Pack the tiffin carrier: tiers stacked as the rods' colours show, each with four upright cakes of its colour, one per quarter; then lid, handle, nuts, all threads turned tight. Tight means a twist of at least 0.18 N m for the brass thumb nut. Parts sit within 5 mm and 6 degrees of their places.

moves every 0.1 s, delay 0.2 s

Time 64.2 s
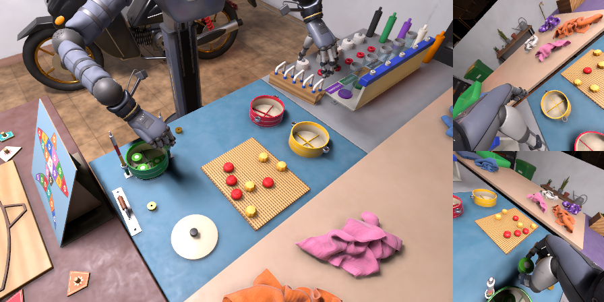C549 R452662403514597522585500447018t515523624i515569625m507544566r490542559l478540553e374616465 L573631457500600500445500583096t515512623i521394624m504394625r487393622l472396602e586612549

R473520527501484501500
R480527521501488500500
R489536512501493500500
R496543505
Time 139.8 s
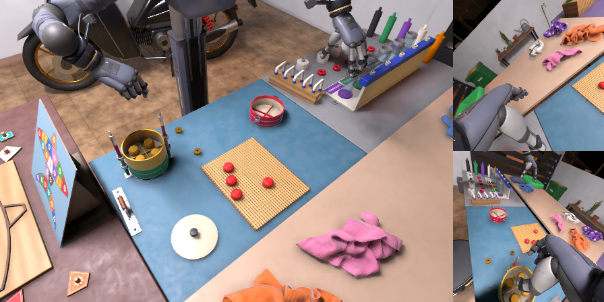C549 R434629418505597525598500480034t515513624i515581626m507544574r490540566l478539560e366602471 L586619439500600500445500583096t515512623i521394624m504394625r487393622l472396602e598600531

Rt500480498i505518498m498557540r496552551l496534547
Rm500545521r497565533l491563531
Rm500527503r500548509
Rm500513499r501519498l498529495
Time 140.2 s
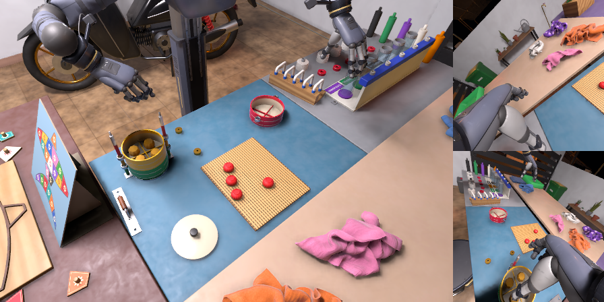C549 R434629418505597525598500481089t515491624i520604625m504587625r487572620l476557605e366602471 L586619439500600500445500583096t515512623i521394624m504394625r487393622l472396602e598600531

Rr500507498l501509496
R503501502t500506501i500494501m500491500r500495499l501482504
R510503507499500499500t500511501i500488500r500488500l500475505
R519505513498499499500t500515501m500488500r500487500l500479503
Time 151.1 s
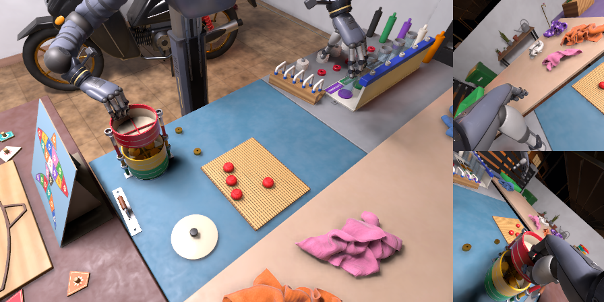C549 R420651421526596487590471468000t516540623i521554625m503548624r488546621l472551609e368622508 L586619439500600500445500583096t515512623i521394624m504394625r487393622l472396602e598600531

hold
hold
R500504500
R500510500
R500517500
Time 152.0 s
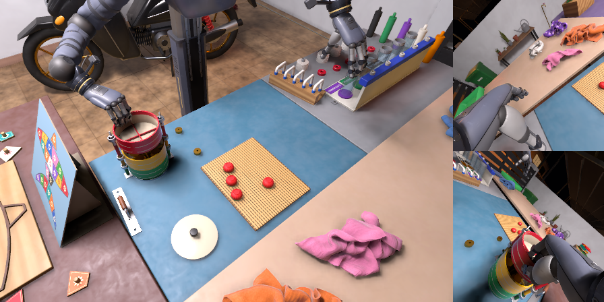C549 R420659421526596487590471468000t516540623i521554625m503547624r488546621l472551609e369625508 L586619439500600500445500583096t515512623i521394624m504394625r487393622l472396602e598600531

R500508501
R500504501
R500501500
hold
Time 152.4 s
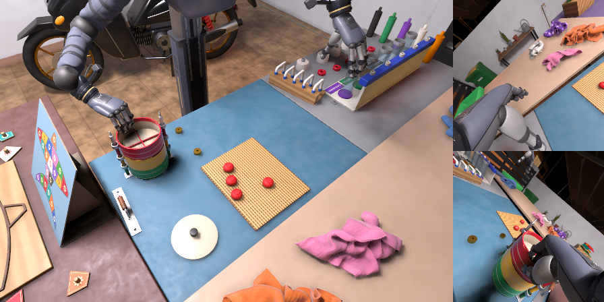C549 R420666421527596488590471468000t516540623i521554625m503547624r488546621l472551609e371627509 L586619439500600500445500583096t515512623i521394624m504394625r487393622l472396602e598600531

hold
Ri498474486l501497499
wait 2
Rt496519492i499486494m501495497r500499500l500499500
Rt501500500i501500500m500499500r500500501l500501500
R500498500t500498500i500501500m500501500r500502500l500502500
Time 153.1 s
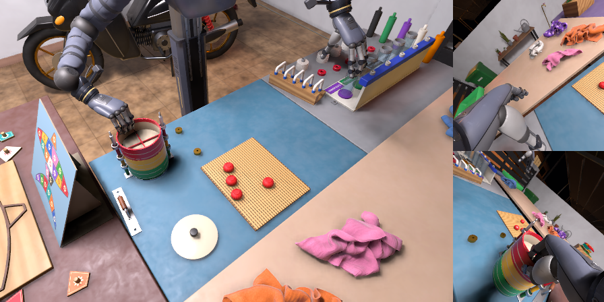C549 R420666421526596488590471468000t516540623i521554625m503548624r488546621l472551609e371627509 L586619439500600500445500583096t515512623i521394624m504394625r487393622l472396602e598600531

R500497500t500498500i500502500m500503500r500504500l500503500
R500490501t499497499i500503499m500504499r500504499l499504500
R500481501t499493500i500508500m499512500r500513501l500507500
R500469501t498490501i500510500m500514501r500517501l500511500
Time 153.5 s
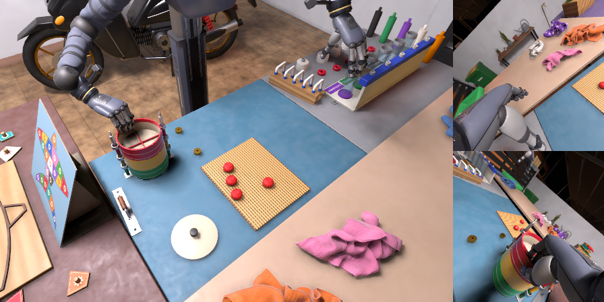C549 R420665421527596487590471468002t517536624i520557626m503550624r488549621l472554609e371627508 L586619439500600500445500583096t515512623i521394624m504394625r487393622l472396602e598600531

R500461500t499494501i500506500m501511501r500513500l500508500
R500459500l500508500
R500462500
R500471500
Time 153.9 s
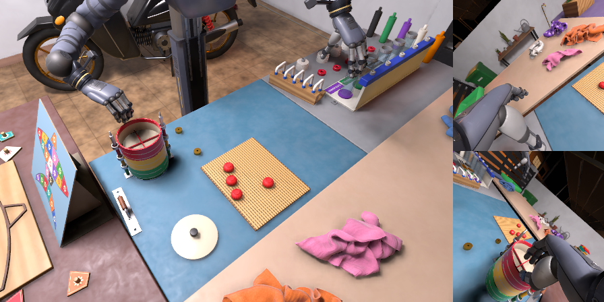C549 R420651421527596487590471468022t515528624i521566625m503564625r488565622l472564609e368623508 L586619439500600500445500583096t515512623i521394624m504394625r487393622l472396602e598600531

R500480500
R500489500
hold
hold
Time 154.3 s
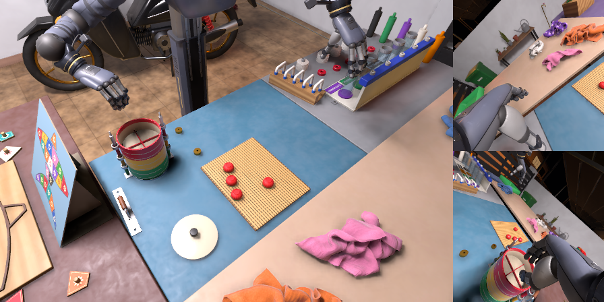C549 R420640421527596487590471468022t515528624i521565625m504565625r488566621l473568609e366620506 L586619439500600500445500583096t515512623i521394624m504394625r487393622l472396602e598600531

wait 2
Rm500501501
Rt499496501i500506502m500497498r500499500
Rt499484503i498519503m501485486r501489493l501495499
Rt499471501i496531500m502478467r502478476l505478487
Rt500467498i495531497m502483461r502476457l507470468
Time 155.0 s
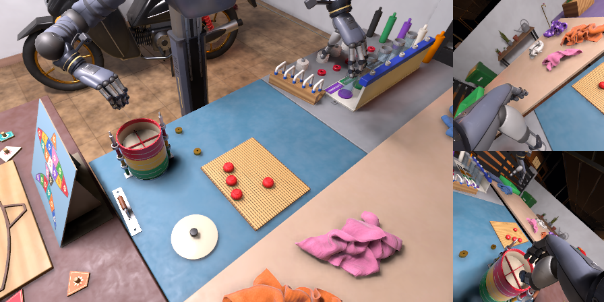C549 R420639421527596487590471468026t515525625i521570627m504563623r488565621l473568609e366620505 L586619439500600500445500583096t515512623i521394624m504394625r487393622l472396602e598600531

Rt501476496i497521496m501494470r503487458l505480458
Ri498510497m501499485r501497475l502494469
Rm500500494r500500491l499502486
Rm500501496l500500496
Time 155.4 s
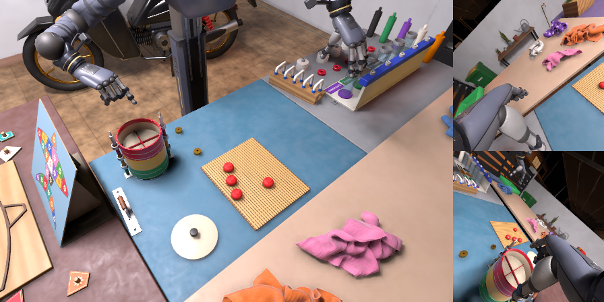C549 R420639421527596487590471468068t515491624i516605624m506542580r491539574l479538571e366620505 L586619439500600500445500583096t515512623i521394624m504394625r487393622l472396602e598600531

Rm500501496r499501496l500500496
hold
Rm500500499r500500498l500500498
Rr500500499l500500499
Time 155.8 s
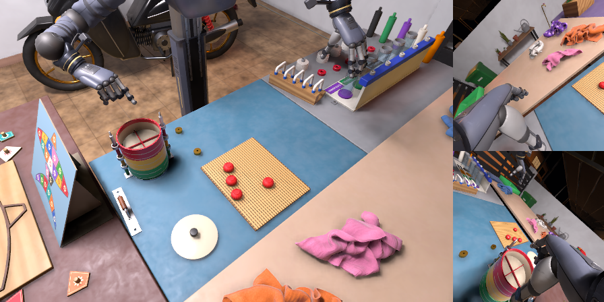C549 R420639421527596487590471468070t515488623i515604624m506543575r490540568l479539561e366620505 L586619439500600500445500583096t515512623i521394624m504394625r487393622l472396602e598600531

R502500499500501501500t500510501i500495501e498496500
R510501494498502502500t500517501i500488501e498497497
R519502489497504503500t500515501i500488501e499498492
R530503484496507505500t500513500e499498486
R538505480494509506500t500507500i500492499e499496479
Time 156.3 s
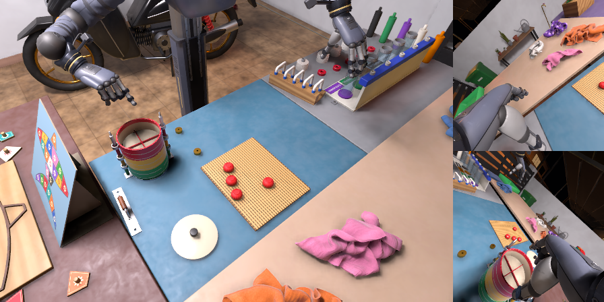C549 R421640420525596486590471467057t515498624i515597626m506543574r490540566l479539560e365619505 L586619439500600500445500583096t515512623i521394624m504394625r487393622l472396602e598599531

R545507478493510507500t500507500i500491499e499494471
R550508479493510508500t500502500i500502500e503495462
R553510481492511508500t500515499i500491500m500500499r500501499l500500499e510500456
R553512484492511509500t500502500i500496500m500501500r500501500l501500500e520509453
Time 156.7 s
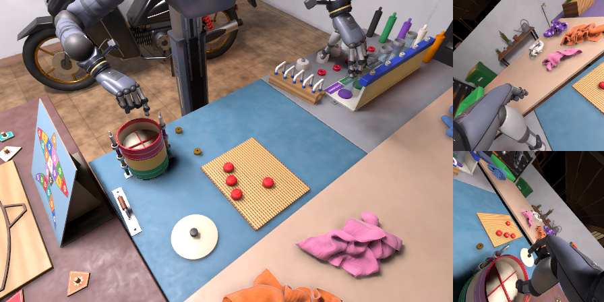C549 R436642411514596477588477458039t515510624i515584625m506543574r490540566l479539560e365617495 L586619439500600500444500583096t515512623i521394624m504394625r487393622l472396602e598600531

R552513487493511509500t500509499i501487499m500500499r500500499l500500499e532521455
R551514488494511508500t500495501i500501500m500500501r500500501l500500501e546534462
R552518491494511508500t500496500
R553520494494510509500
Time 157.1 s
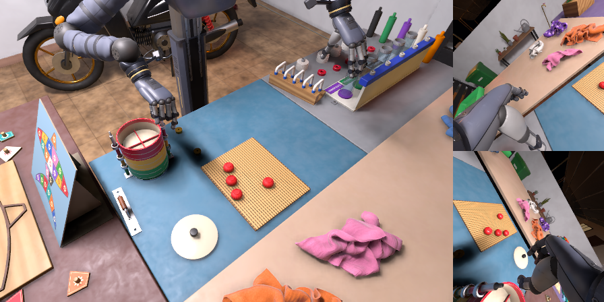C549 R458647404497594466583483447028t515518624i515578625m506544574r490540566l479539559e373620476 L586619439500600500444500583096t515512623i521394624m504394625r487393622l472396602e598600531

R553523497495510509500
R551526499495510509500
R548531501496509508500l500500499
R544535502496508507500
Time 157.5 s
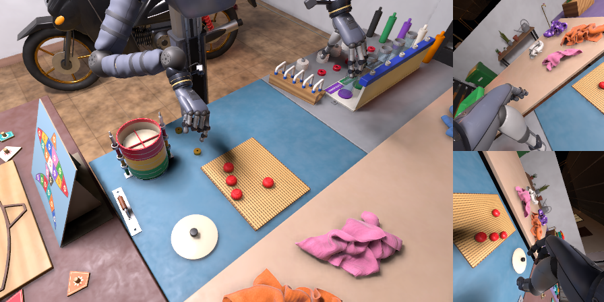C549 R479656401479590460576489435033t515514624i515580626m506543574r490540567l479539560e401638466 L586619439500600500445500583096t515512623i521394624m504394625r487393622l472396602e598599531

R537540503497507507500
R530543504497505506500
R521543503498503504500
R512540502499502502500
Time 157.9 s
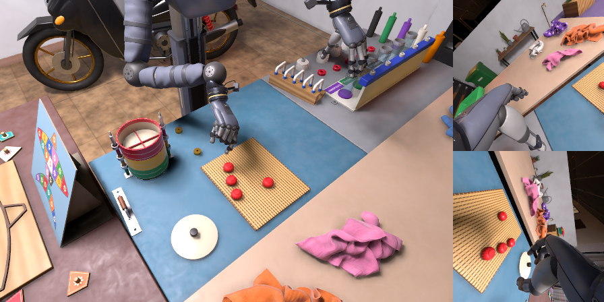C549 R498671402464584459568494427033t515514624i515580626m506543575r490540567l478539559e425647467 L586619439500600500444500583096t515512623i521394624m504394625r487393622l472396602e598599531

R505531501
R501521501
R499511500
hold
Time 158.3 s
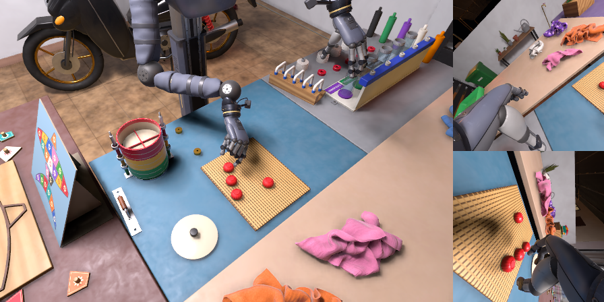C549 R504687403459582459565495425033t515514624i515580626m506543575r490540567l478539559e434649471 L586619439500600500445500583096t515512623i521394624m504394625r487393622l472396602e598599531

hold
R500500500
hold
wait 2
R500504500t500505501i500495500
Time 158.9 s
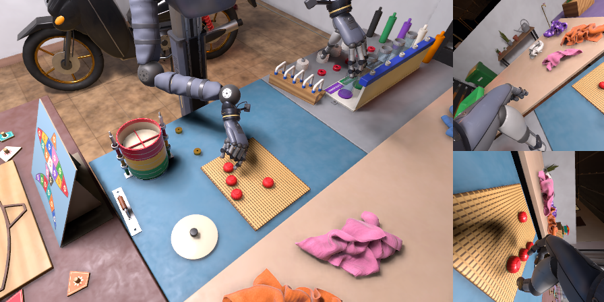C549 R504690403459582459566495425033t515514624i515580626m506543575r490540567l478539559e434650472 L586619439500600500445500583096t515512623i521394624m504394625r487393622l472396602e598599531

R500509501
R500512501t500505500i500495500
R500513500t500505500i500494500
R500511500t500505500i500494500
R500508501i500494500
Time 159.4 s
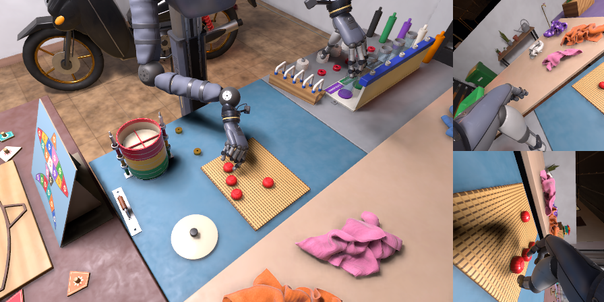C549 R504693403459582459566495425026t515518625i515576626m506543574r490540567l478539559e434650473 L586619439500600500445500583096t515512623i521394624m504394625r487393622l472396602e598599531

Rt500505500i500494500
Rt500503499i500496499r500500499
Rt501506498i501493498m500500497r500500497l501500498
hold
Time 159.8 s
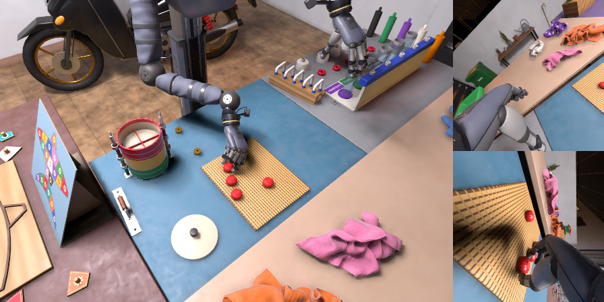C549 R504696403460582459566495425019t515523625i515571626m506543574r490540567l478539559e434650473 L586619439500600500445500583096t515512623i521394624m504394625r487393622l472396602e598599531

Rt501508499i501493499m500500497r500500497l501500497
Rm500500497r500500497
R500499500t501507499m500500497r500500497l500500498
R499490499
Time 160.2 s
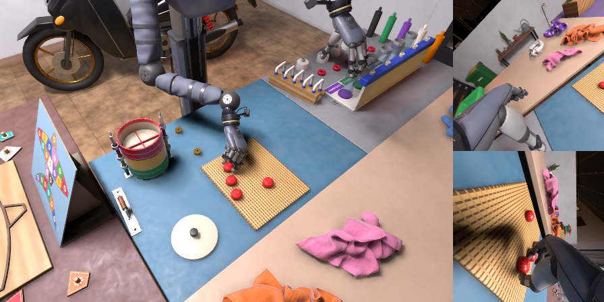C549 R504697403460582459566495425018t515523624i515569625m506544571r490540563l479539557e434650473 L586619439500600500445500583096t515512623i521394624m504394625r487393622l472396602e598599531

R498479499500501500500m500500497r500501498l500501498e496497494
R495467498500502500500
R489460497500503500500
R480456494500506500500
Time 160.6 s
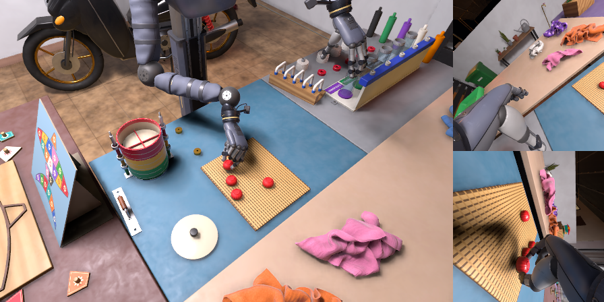C549 R504691403459582460565495424017t515524624i515569626m506544567r490541560l479540554e433650472 L586619439500600500445500583096t515512623i521394624m504394625r487393622l472396602e598599531

R472457492500509500500
R466460492500510500500
R461464493500511500500
R458467494500513500500
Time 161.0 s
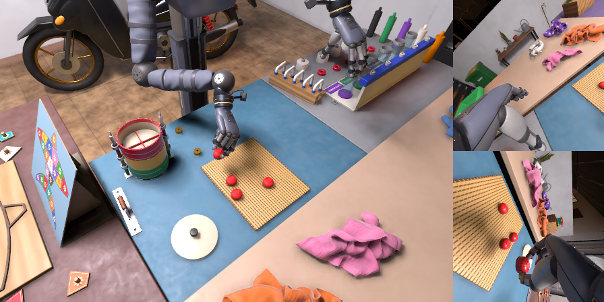C549 R494672400456582464557494418017t515525624i515569626m506544567r490541560l479540554e429648469 L586619439500600500445500583096t515512623i521394624m504394625r487393622l472396602e598599531

R456470495500513501500e483494493
R454473497500514501500e481493494
R453475499500514501500
R452478502500515500500
